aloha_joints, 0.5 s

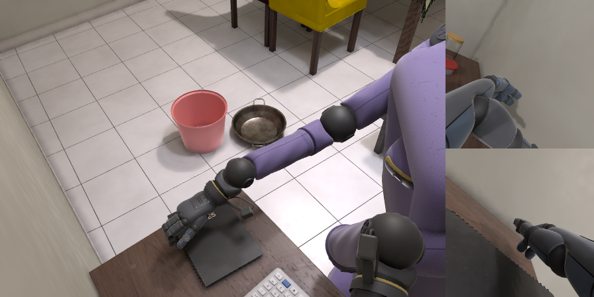R joints 60 -13 -44 48 20 -30 6, 678 138 814, 35 30 -89, 70 55 46, 0, tips 59 81 68, 26 78 102, 7 78 102. L joints 54 -17 21 144 -70 -78 73, 403 484 1139, 79 58 -22, 60 -80 6, 83, tips 17 11 104, 26 -92 107, 7 -92 107. Torso joints 257. Camera 464 568 1608, 16 -66 -73, -98 -16 -6
[0.943, -0.301, 0.360, 2.508, -1.214, -1.369, 1.271, 1.00, 0.017, 0.011, 0.104, 0.026, -0.092, 0.107, 0.007, -0.092, 0.107, 1.047, -0.235, -0.761, 0.845, 0.358, -0.522, 0.099, 0.00, 0.059, 0.081, 0.068, 0.026, 0.078, 0.102, 0.007, 0.078, 0.102, 0.257]

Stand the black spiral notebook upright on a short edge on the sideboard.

[0.943, -0.301, 0.360, 2.508, -1.214, -1.370, 1.271, 1.00, 0.017, 0.011, 0.104, 0.026, -0.092, 0.107, 0.007, -0.092, 0.107, 1.039, -0.213, -0.827, 0.813, 0.373, -0.459, 0.137, 0.00, 0.059, 0.081, 0.068, 0.026, 0.078, 0.102, 0.007, 0.078, 0.102, 0.257]
